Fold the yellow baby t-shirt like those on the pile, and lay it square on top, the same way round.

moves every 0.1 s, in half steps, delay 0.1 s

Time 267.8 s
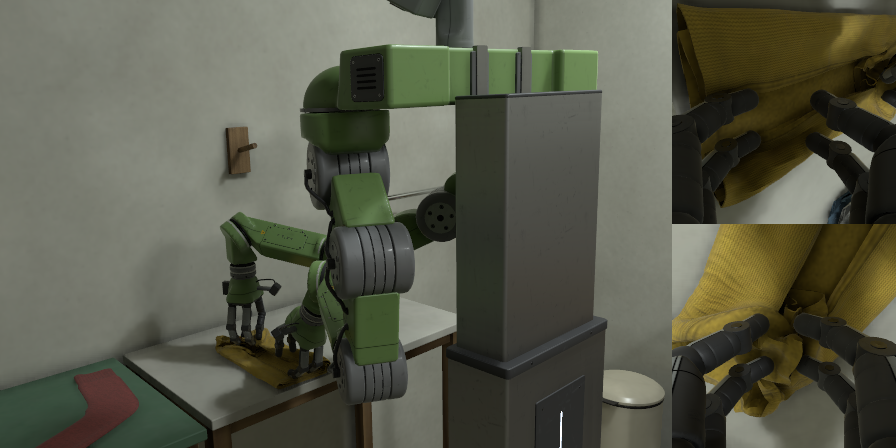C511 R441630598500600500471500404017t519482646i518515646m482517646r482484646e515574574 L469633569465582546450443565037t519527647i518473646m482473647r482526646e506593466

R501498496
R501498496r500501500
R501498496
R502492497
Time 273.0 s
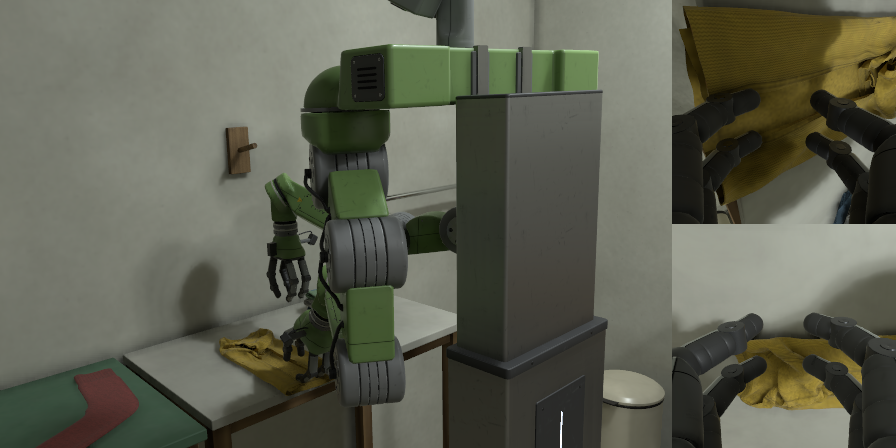C511 R465612622500600500563500423029t519477647i518522646m482523647r482478646e528570584 L474633563465582546450442564036t519527647i518474646m482474647r482526646e505591459

L503510492
hold
R498500499500504500500t500495500i500505500m500505500r500495500
R494502498501512503500t500490500i500510500m500510500r500490500
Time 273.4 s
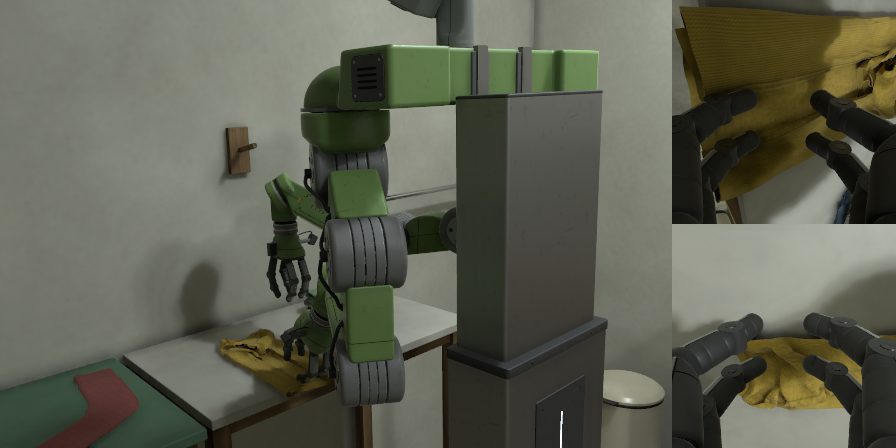C511 R465612622500600500563500422029t519477647i518523646m482523647r482477646e528570584 L474633563465582546450442564038t519527647i518472646m482473647r482526646e505591458

R487504498501520506500m500509500
R481508497500530507500 L504510493
R477510494500536507500
R477510494502540508500 L502510494i500486502m500488501
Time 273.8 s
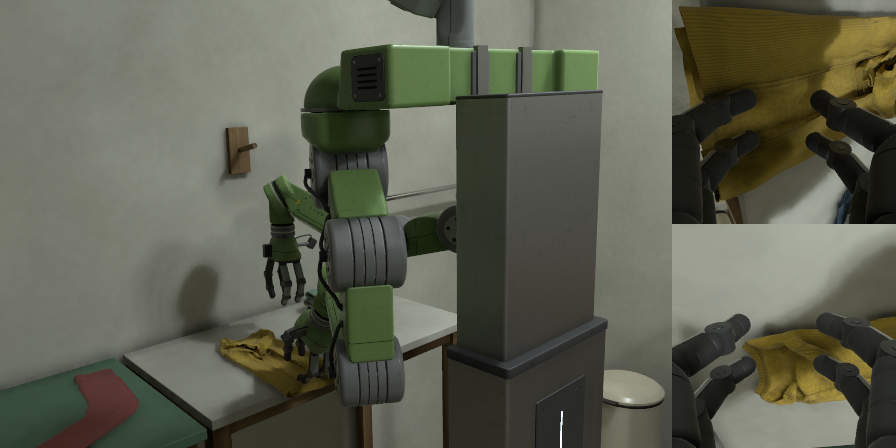C511 R462614622496600500549502413048t519468647i518532647m482532647r482468646e527572584 L474633563465582546450442565038t519527647i518472646m482472647r482526646e505591458

R476510496502540508500
R476510496502538508500 L502510494i500487503m500489501
R476510496502538508500 L503508495
R477512494502540508500 Lm500491501
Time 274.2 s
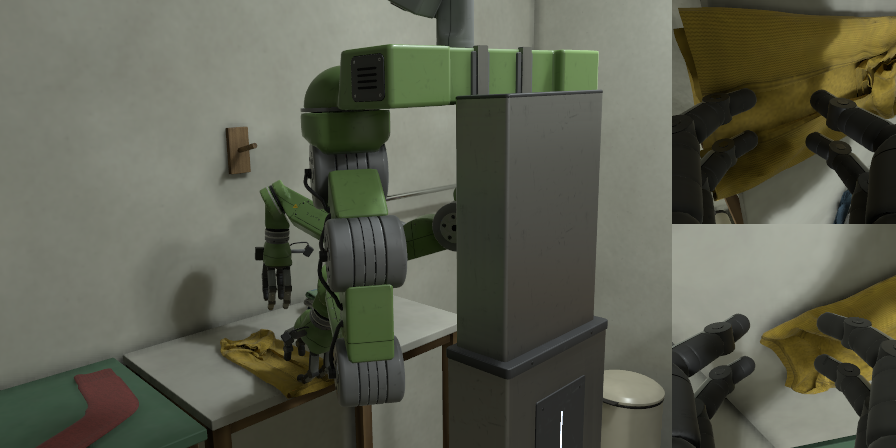C511 R456616621491600503522505403049t519468647i518532647m482532647r482468646e526575583 L474633563465582546450442564039t519527647i518472647m482471647r482526646e505591458

R476510493501540510500 Li500488502m500492502
R477510494501540510500
R476510496502540508500 L502508494m500493502
R476510496502540508500 Li500489501m500494501
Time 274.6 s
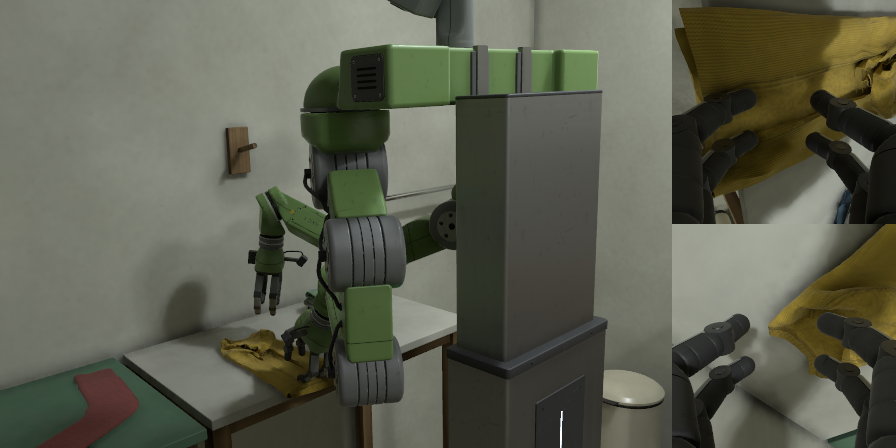C511 R451618620487599507492506400049t519468647i518532647m482532647r482468646e525578582 L474633563465582546450442565039t519527647i518472648m482471647r482526646e505591458

R477512494502540508500 L503508495
R477510494502538508500 Li500490501m500495501
R474510495502538508500 Li500490501
R474510495502540508500 L502506497i500491501m500495501
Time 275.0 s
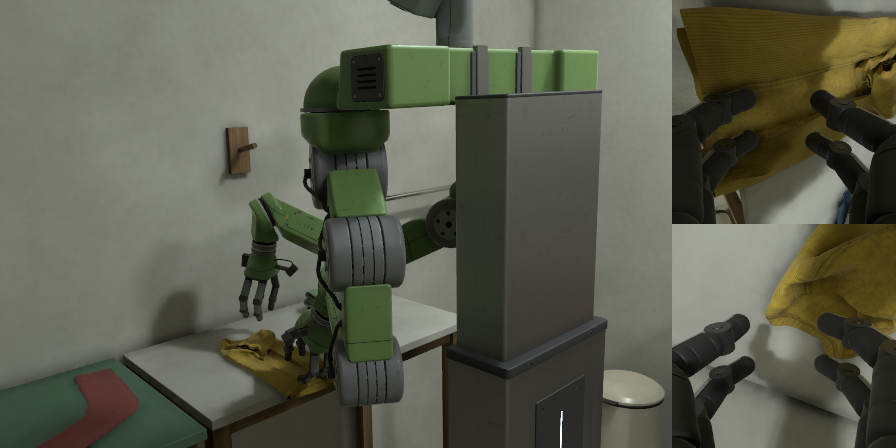C511 R445621620484598512464506407049t519468647i518532647m482532647r482468646e523578580 L475633562465582546450442565039t519527647i518472647m482471647r482526646e505590457

R476510496501540510500 Lm500495501
R477512494501540510500 Lm500496501
R477510494503538509500 Li500492501
R477510494503538509500 L503504495
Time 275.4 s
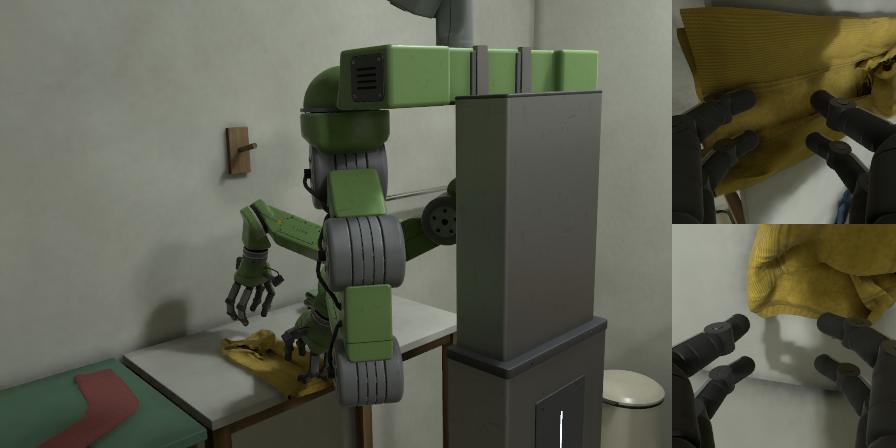C511 R439623619482597518438503421049t519468647i518532647m482532647r482468646e520578578 L475633562465582546450442565039t519527647i518472647m482472647r482526646e505590457

R479512496502536508500 Lm500497500
R482514498500528507500 L501506498i500493501
R487516498499518504500 L501506498
R496520499 L502504497i500494501m500498501
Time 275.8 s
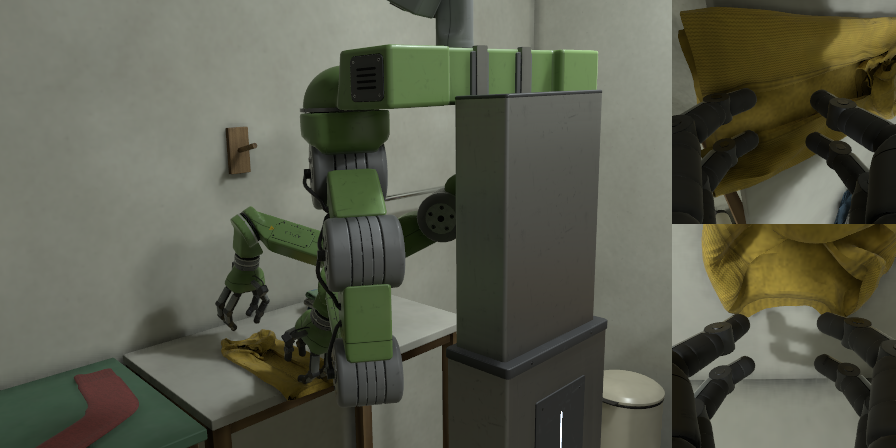C511 R435626619482596523422501438049t519468647i518532647m482532647r482468646e517576577 L475633562465582546450442565039t519527647i518472647m482472647r482526646e504590457

R497520501502502501500
R499524502
R497520501 Li500495500m500499500
R500514500
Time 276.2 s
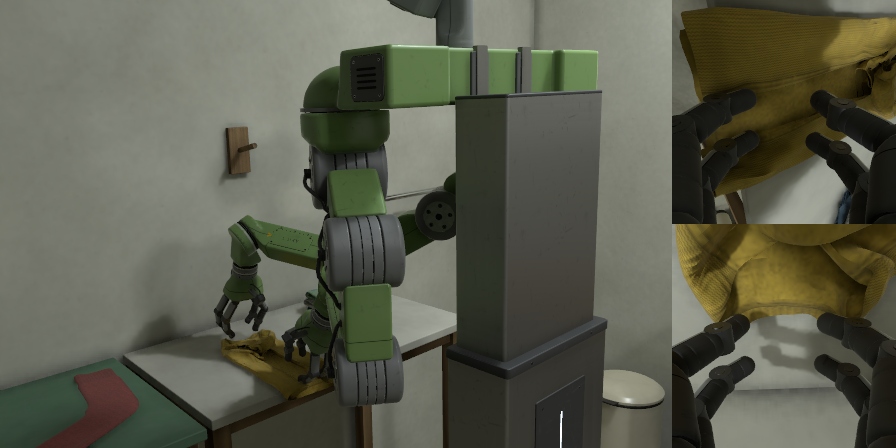C511 R434631619483596524420501440049t519468647i518532647m482532647r482468646e517576576 L475633562465582546450442565039t519527647i518472647m482472647r482526646e504590457

R501508498 Li500495501
R501504498 Li500496501
Lm500499500
hold
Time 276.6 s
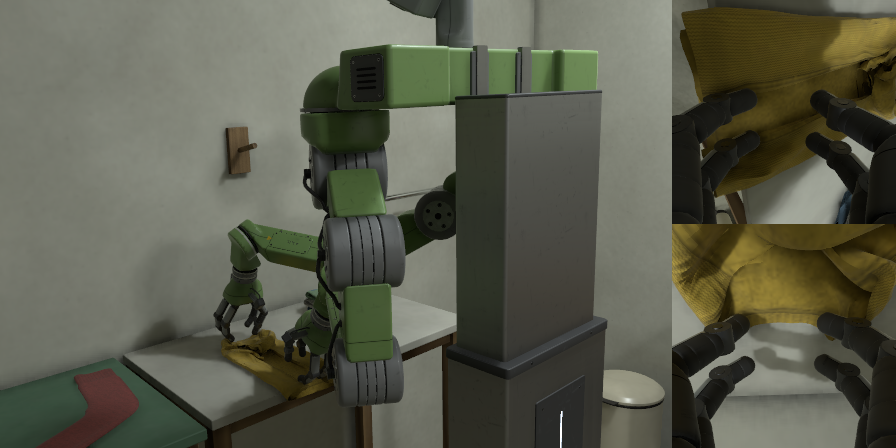C511 R433633619482596524420500439049t519468647i518532647m482532647r482468646e516576576 L475633562465582546450443565038t519527647i518472646m482473647r482526646e505590457

hold
Li500496501
R502502501
Li500497501
R503502499 Lm500499500
R503502499
R503504499
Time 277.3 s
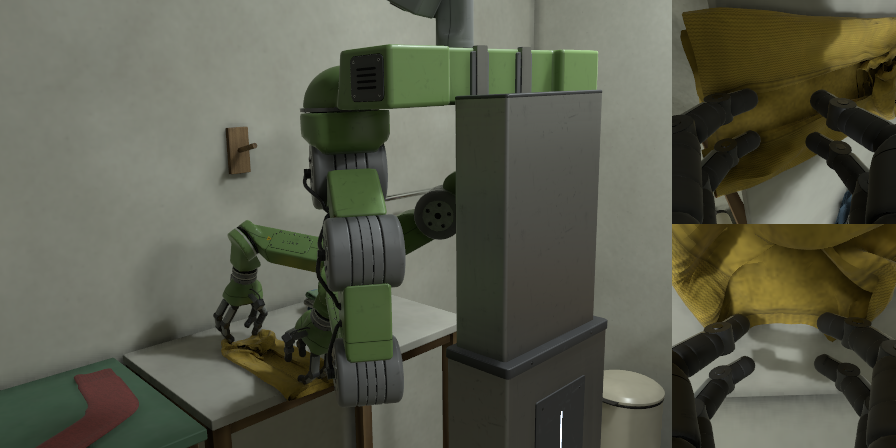C511 R433634619482596524420500439049t519468647i518532647m482532647r482468646e516576576 L475633562465582546450443565038t519527647i518473646m482473646r482526646e505590457

hold
hold
R501500498t500498500i500503500m500502500r500498500 Li500497502m500499501
R498500496
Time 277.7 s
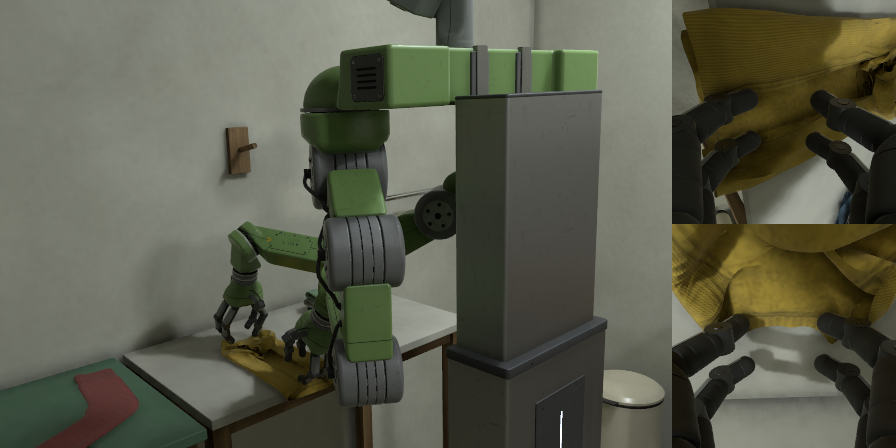C511 R433634619482596524420500439049t519468647i518532647m482532647r482468646e516576576 L475633562465582546450443565037t519527647i518473647m482473646r482526646e505590457

R495498497t500496500i500504500m500504500r500496500
R492498497i500503500m500504500r500496500 Li500497501
R492500497t500496500i500504500m500504500r500496500
R492500497t500496500i500504500m500504500r500496500 Lm500499500
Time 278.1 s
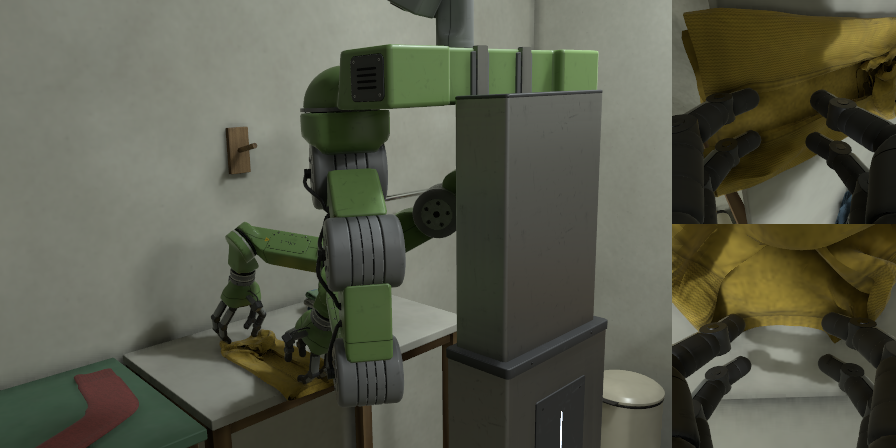C511 R432634618483596524420501440057t519464647i518536646m482536647r482464646e515575576 L475633562465582546450443565037t519527647i518474647m482473647r482526646e505590457

R493498496t500496500i500504500m500504500r500496500 Li500497500
R493496496t500496500i500504500m500504500r500496500
R495500497t500496500i500504500m500504500r500496500
R494500498t500496500i500505500m500505500r500495500
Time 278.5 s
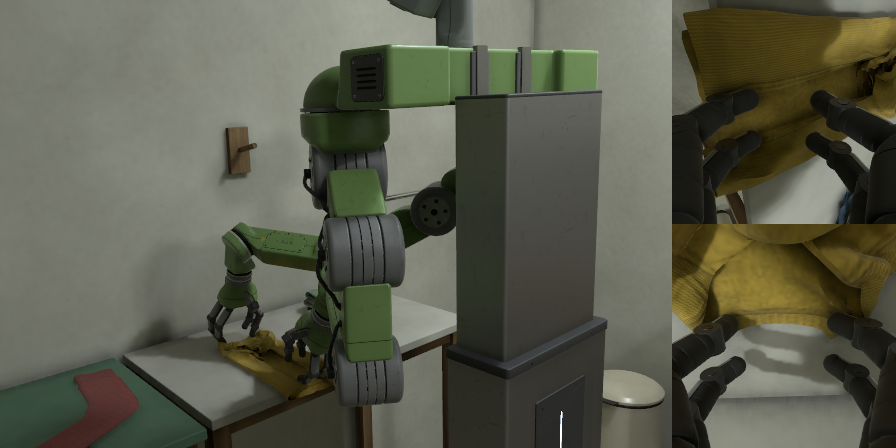C511 R430634617483596524420501439066t519459647i518540646m482541647r482459646e514573576 L475633562465582546450443565037t519527647i518474647m482474647r482526646e505590457

R492500497t500496500
R492498497t500496500i500505500m500505500r500495500
R495500497m500503500r500497500
hold
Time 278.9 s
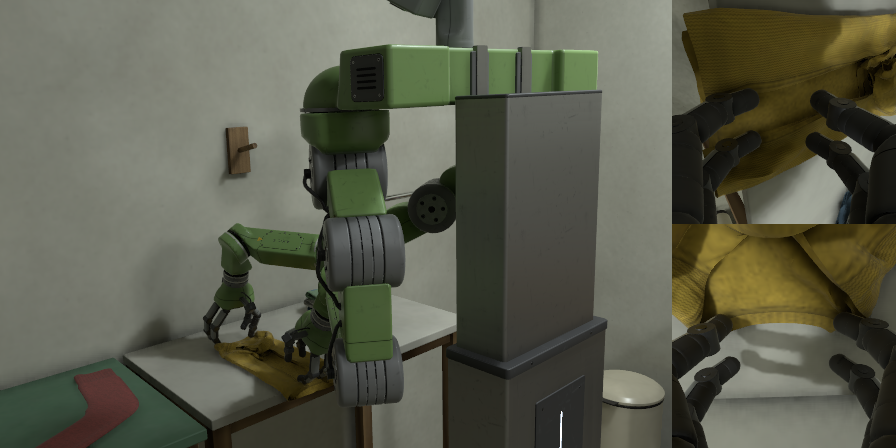C511 R428635617482596524420501439075t519454647i518545647m482546647r482454646e512571576 L475633562465582546450443565037t519527647i518474647m482474647r482526646e505590457

hold
hold
R503490499t500505500i500495500m500495500r500505500
R503480499
R503470499i500495500r500505500
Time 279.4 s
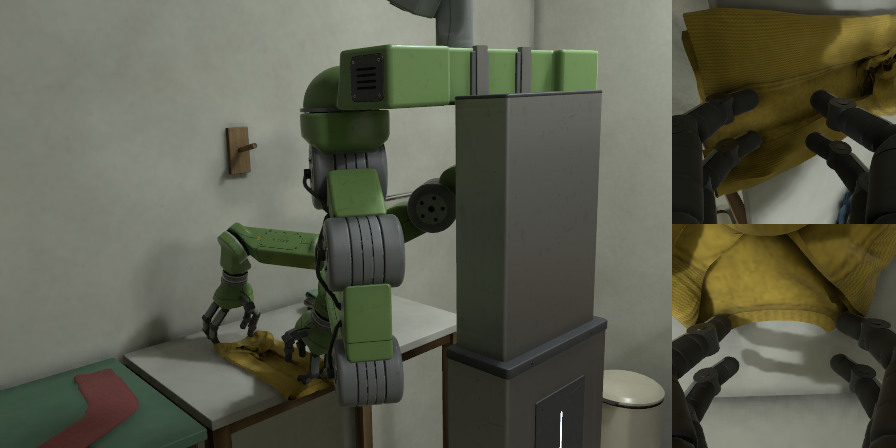C511 R428634617482596524420500439073t519456647i518545646m482545647r482456646e512571576 L475633562465582546450443565037t519527647i518474647m482474647r482526646e505590457

R506462499t500504500i500494500m500494500r500507500
R517464499498492499500t500515498i500478497m500478497r500522497
R531470501498484496500t500504500i500496500m500496500r500504500
R547476502498476492500t500505500i500496500m500496500r500504500 L503500499
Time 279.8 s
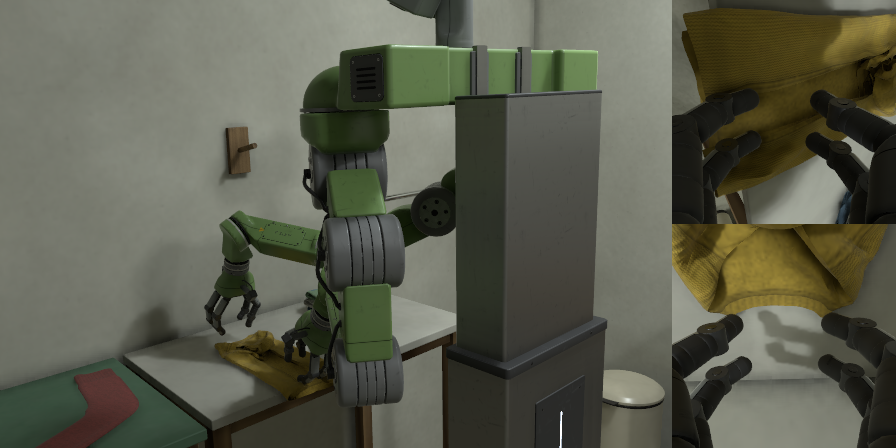C511 R430627616482596523423500436049t519466646i518531646m482531646r482470645e513572576 L475633562465582546450443565037t519527647i518474647m482474647r482526646e505590457

R555480503498468489500t500506501i500497501m500497501r500503501 Li500496500m500498500
R561484502496464488500t500512500i500493500m500493500 L502502501
R564486504496464488500t500505500i500496500m500495500
R565486503496464488500t500505500i500496500m500495500r500504500
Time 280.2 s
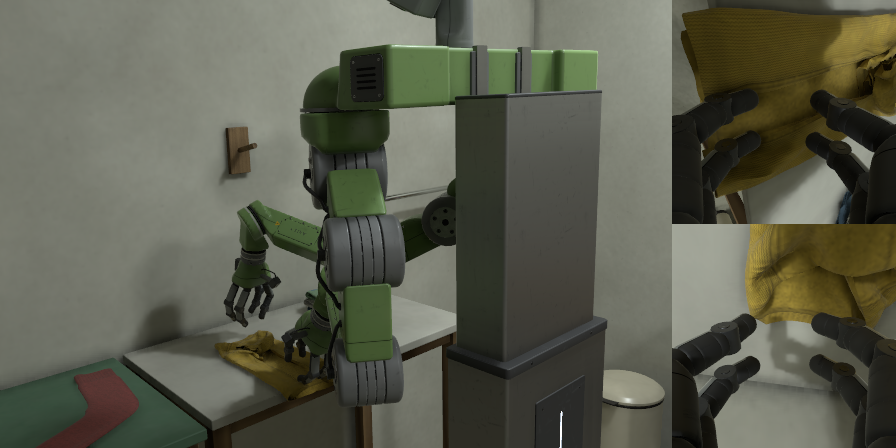C511 R441623617484597517440504420037t519474647i518527646m482527647r482473646e520578577 L475633562465582546450443565037t519527647i518473646m482473646r482526646e505590457

R564486502496462488500i500496500m500496500r500504500 Li500497501
R563484503496462488500t500505499i500494499m500493499r500506499
R563484503497464486500t500517494i500477492m500477492r500523492
R563486503497464486500t500502500i500498500m500498500r500502500
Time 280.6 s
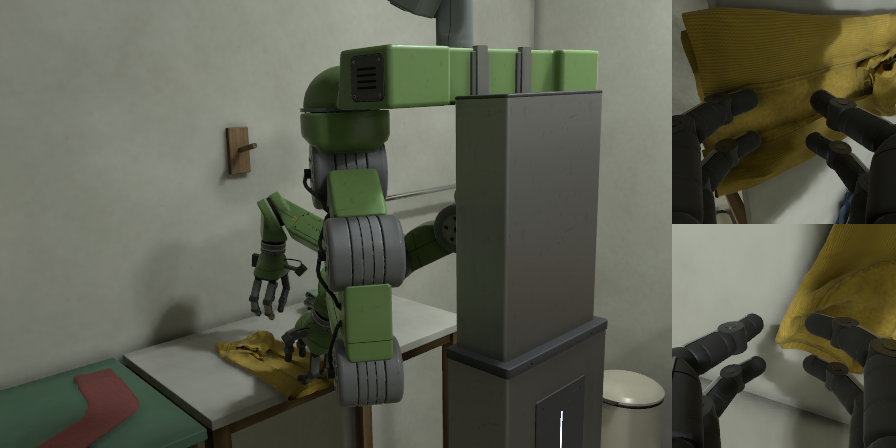C511 R454620617488599511464506407027t519479646i518522646m482521646r482478646e527582578 L475633562465582546450443565037t519527647i518473646m482473646r482526646e505590457

R561486502496464488500t500495502i500505502m500505502r500495502
R551488503497470491500
R537492503498478492500
R521496502
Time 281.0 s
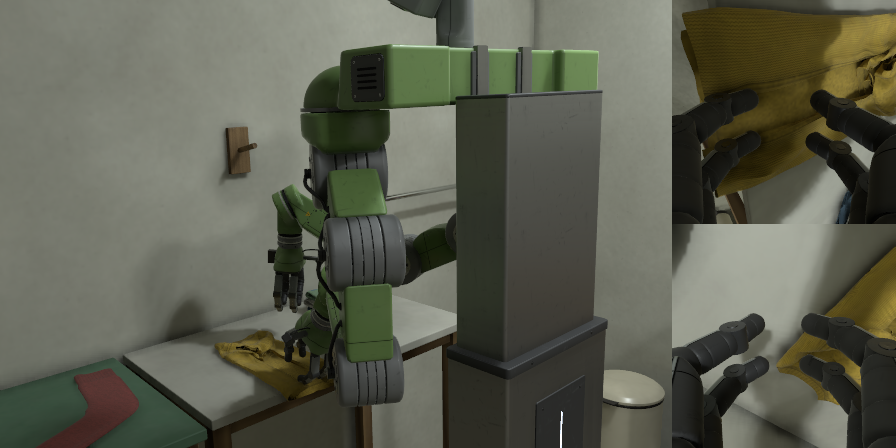C511 R466617617493600507486506401028t519478647i518522646m482521647r482479646e533582578 L475633562465582546450443565037t519527647i518473646m482473646r482526646e505590457

Rm500501500
Rm500501500 Li500498501
hold
R501500496500498500500
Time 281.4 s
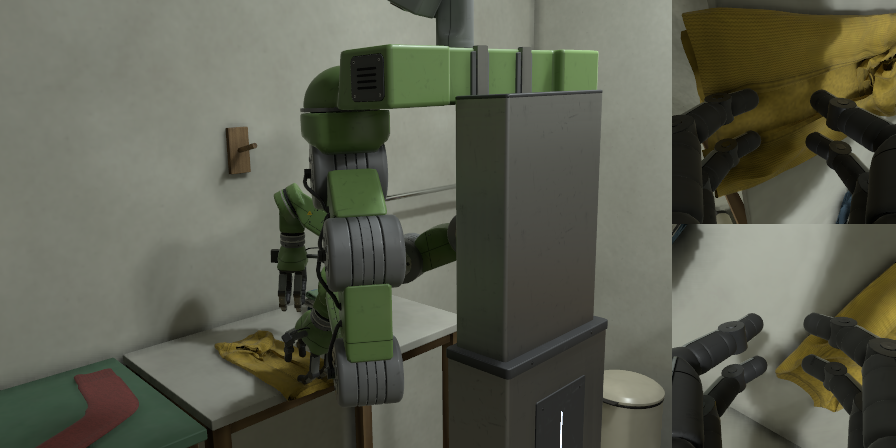C511 R467617618495600507489506401029t519478647i518523646m482522647r482478646e534581578 L475633562465582546450443565037t519527647i518473646m482474646r482526646e505590457

R494504487500496500500
R489508473498492499500 Lm500498501
R480514458499486497500 Li500497501
R473520446499482497500
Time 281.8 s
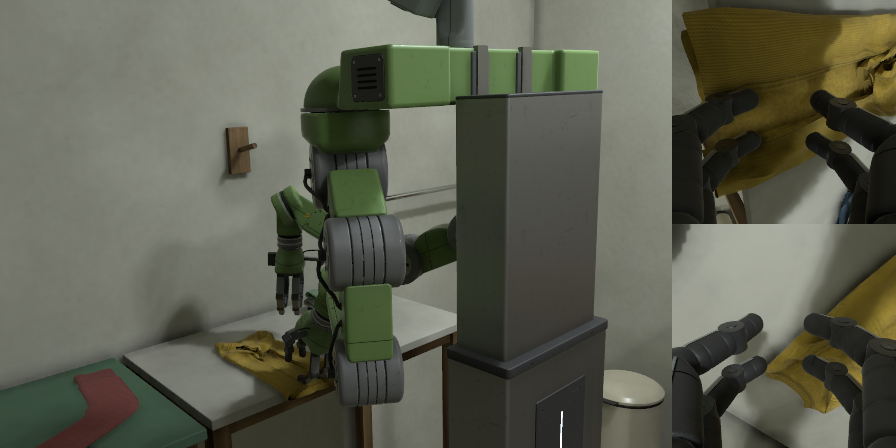C511 R465618614495600506494505400029t519477647i518523646m482522647r482478646e533582577 L475633562465582546450443565037t519527647i518474647m482474646r482526646e505590457

R471520440497480498500
R471520440497480498500
R471520440499480497500
R472522441499480497500
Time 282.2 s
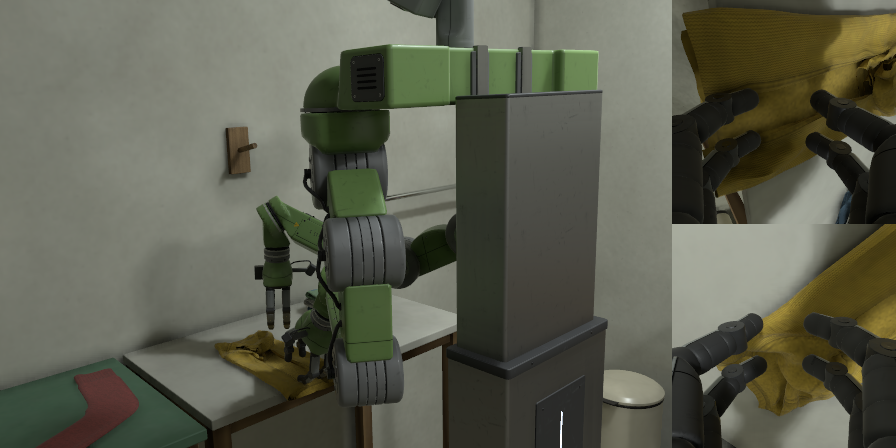C511 R459623601497600504508504400029t519477647i518523646m482522647r482478646e530582573 L475633562465582546450443565037t519527647i518473647m482473647r482526646e505590457

R473520453497482498500
R476522467497484498500
R478526486497488498500
R482526498496492499500
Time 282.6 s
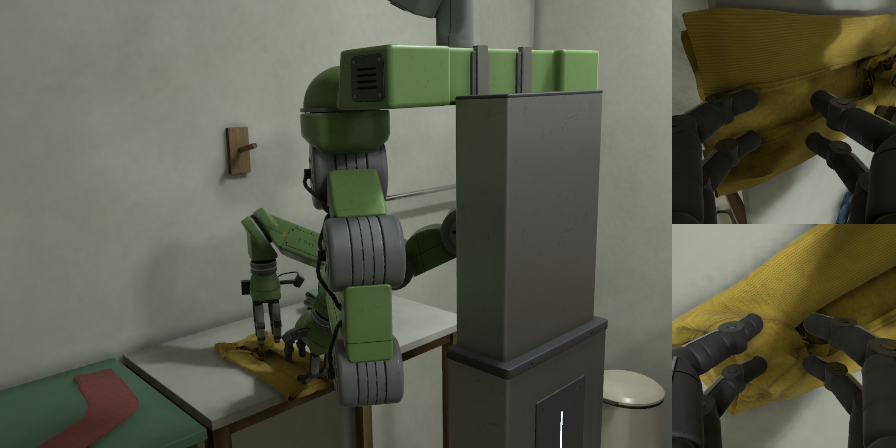C511 R453628592499600502521502402029t519478647i518523646m482522647r482478646e526582569 L475633562465582546450443565037t519527647i518473647m482473647r482526646e505590457

R484520506496496499500
R483514511498496499500 Li500498501
R482506512
R481502514
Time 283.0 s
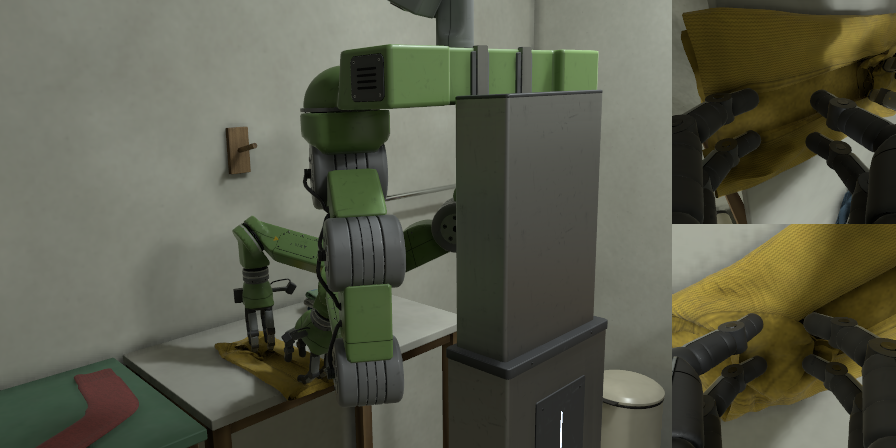C511 R449632594501600500525500403029t519478647i518523646m482522647r482478646e522580571 L475633562465582546450443565037t519527647i518474647m482473647r482526646e505590457

R482498517
R483496518
R486490514
R491480513
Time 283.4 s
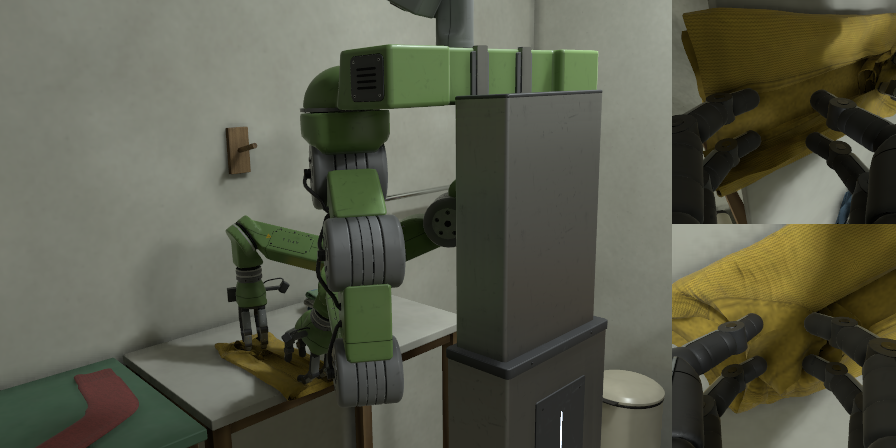C511 R445632597501600500525500403030t519478647i518523646m482522647r482478646e518576573 L475633562465582546450443565037t519527647i518474647m482474647r482526646e504590457

R495466511
R501458510
R503462507 Li500497500
R502474504
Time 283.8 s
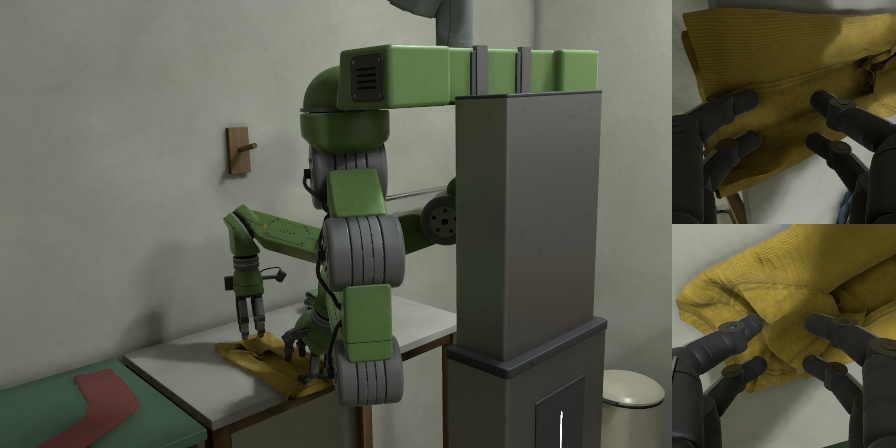C511 R443625600500600500525500403030t519477647i518523646m482522647r482478646e516573574 L475633562465582546450443565036t519527647i518474647m482474647r482526646e505590457

R502486501
hold
hold
hold
R515494496502496504500t500495499i500505500m500505500r500495500 L501496498t500505500i500492501m500493500r500505501
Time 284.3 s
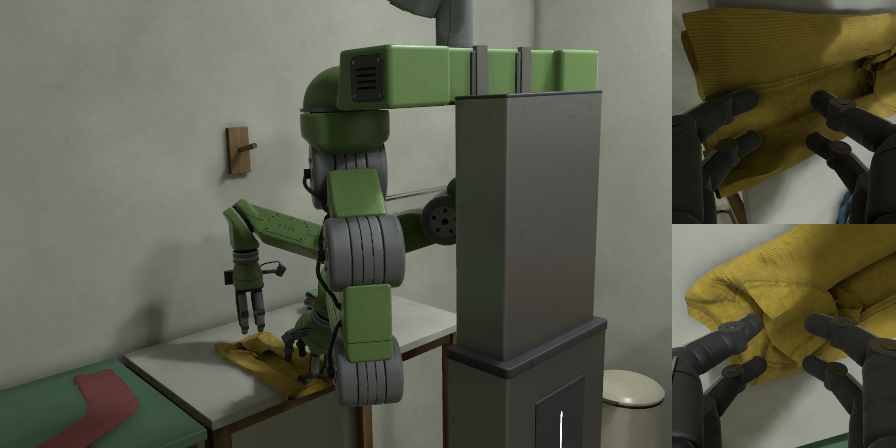C511 R443623600500600500525500403030t519477647i518523646m482522647r482478646e515571575 L475633562465582546450443565037t519527647i518474646m482474647r482526646e505590457

R530490491507492507500t500489499i500510500m500511500r500489500 L500490500502500501500i500491501m500492500
R547486483515488510500t500486500i500514500m500514500r500485500 L498484499503500502500i500491500r500504500e502506497
R558482478518486512500m500511500r500489500 L499480497505500503500i500493500m500494500r500502500e504508493
R564480476520484513500 L498480492506500502500t500506500i500492500m500494500r500507500e504504486
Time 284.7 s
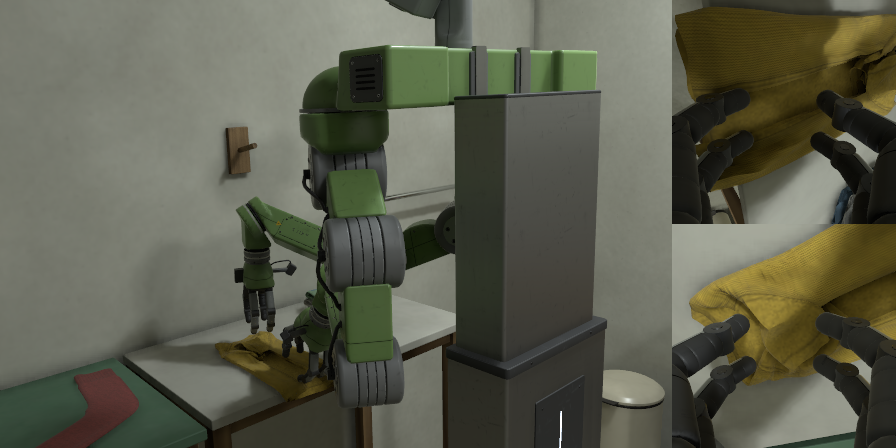C511 R450621598494600508531509405052t519465647i518534647m482533647r482466647e522578571 L474631562465581547450441564049t519531647i518466647m482467647r482531647e505591457

R564480476520482513500 L499484487508500503500i500497500m500496500r500507500e507496478
R564482476520482513500 L497492479508502503500e511492466
R564484476518482512500 L498496474509504504500i500501500
R563492467520484513500 L497496472509504504500
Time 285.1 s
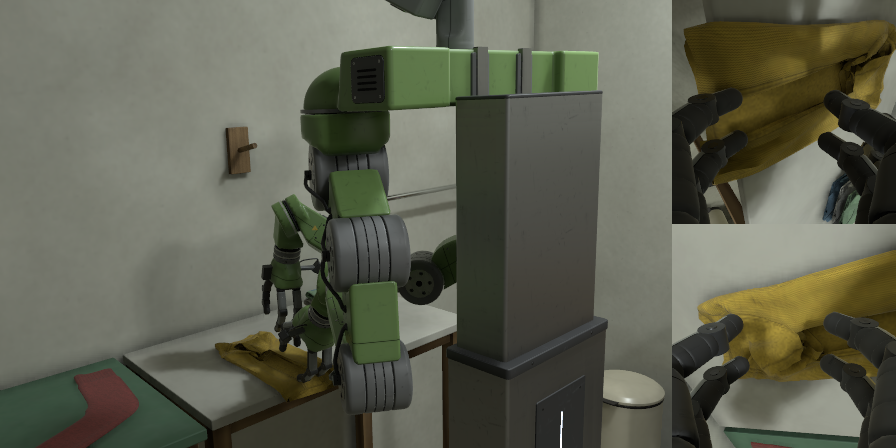C511 R463617593482596521541526413059t519463647i518537646m482537647r482463646e539588563 L473629558464578552452437561059t519537647i518461647m482462647r482537647e506590452

R559500458522486514500 L498494470509502504500
R555512446523486516500 L498496470509502504500
R554520437523486516500 L498498470509502504500
R554524433523488516500 L501500474509502504500
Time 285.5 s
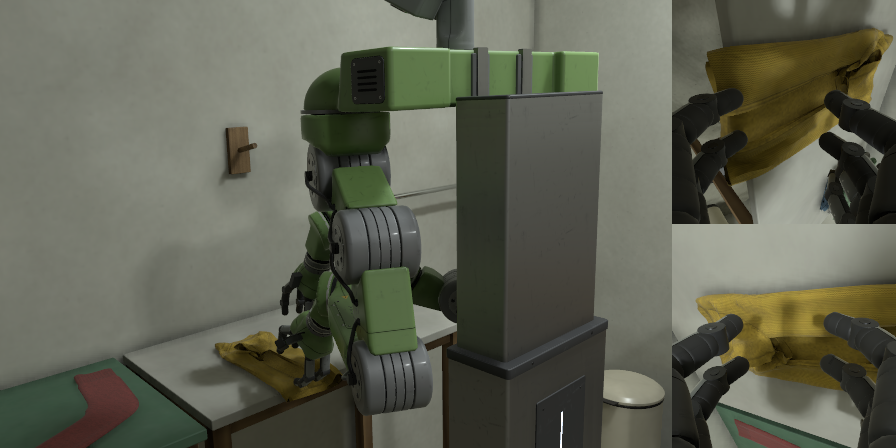C511 R474617583468589533546545423059t519463647i518537646m482537647r482463646e559597556 L472628552464573558455432558059t519537647i518462647m482462647r482537647e511585442

R554526433522488517500 L501504477509502504500
R552526433522488517500 L503510481509502504500
R550526435524488518500 L506512484508502506500
R543532442522488517500 L506512487507502504500
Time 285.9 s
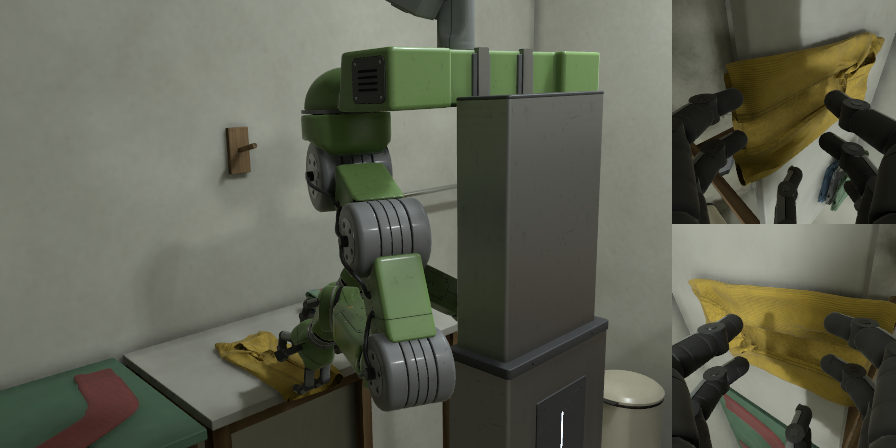C511 R484621571456579543545561435059t519463647i518537646m482537647r482463646e581602554 L473628548463569562457428554059t519537647i518462647m482462647r482537647e516580435

R535540451521492516500 L505514489508502503500
R522544467516496513500 L504516491505502503500
R511544481509498508500 L504520493503502502500
R503540492505500503500 L502524497
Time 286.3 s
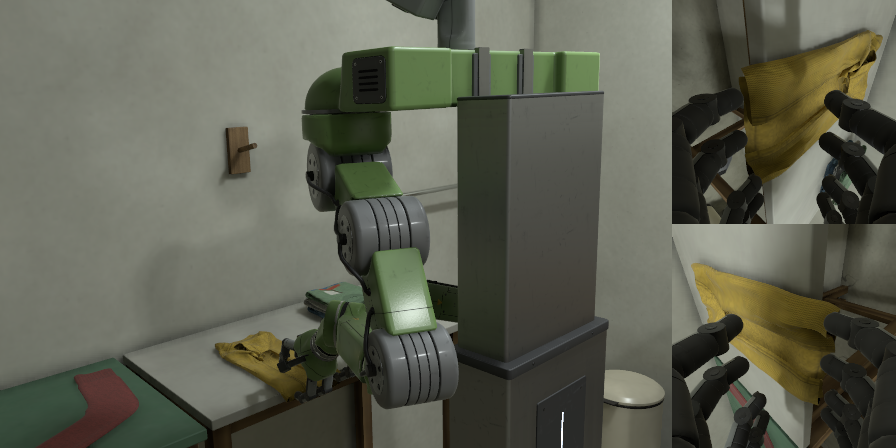C511 R491630560444565552540576448059t519463647i518537646m482537647r482463646e594602561 L474632546462564566460424551059t519537647i518462647m482462647r482537647e516577431

R498532499 L497526501
R498530503 L498526503
R498528503 L499524504
R496522507 L498520506
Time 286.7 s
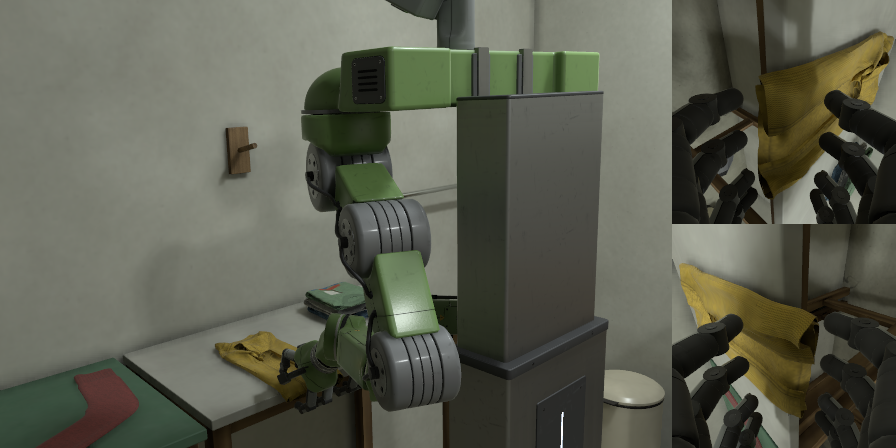C511 R491637560444564553540577450059t519463647i518537646m482537647r482463646e594603562 L474637546462564567461423551059t519537647i518462647m482462647r482537647e517578432

R492514512 L493514510
R489506517 L486506517
R485500519 L484500521
R486498517 L488498518
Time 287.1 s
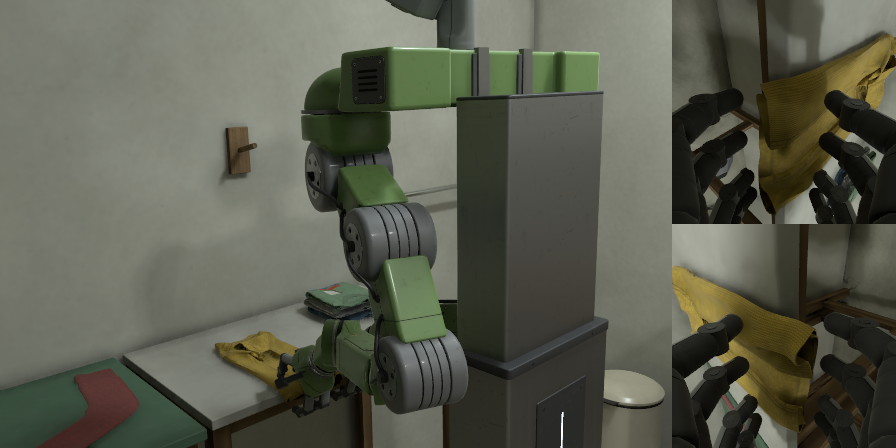C511 R489639562444564553540577449059t519463647i518537646m482537647r482463646e594604561 L472640548462564567460423551059t519537647i518462647m482462647r482537647e520581435

R490498515 L491496513
L496498507
L498500503
Le499514497
